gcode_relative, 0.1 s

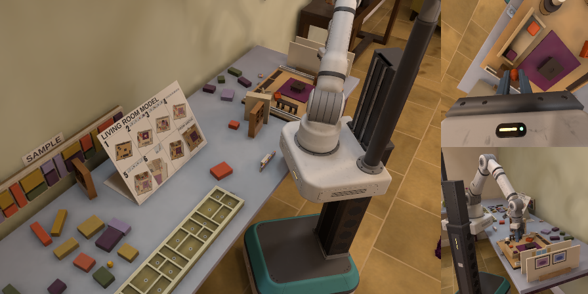R -186 -511 122, 0 0 -100, 100 1 0, 17. Base. Camera 603 978 1102, -14 -72 -68, -99 17 1

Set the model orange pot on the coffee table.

G91 G1 X0.0 Y0.0 Z0.0 A0.0 B0.0 C0.0 S14.4
M100 (base) 21.8 0.0 0.0
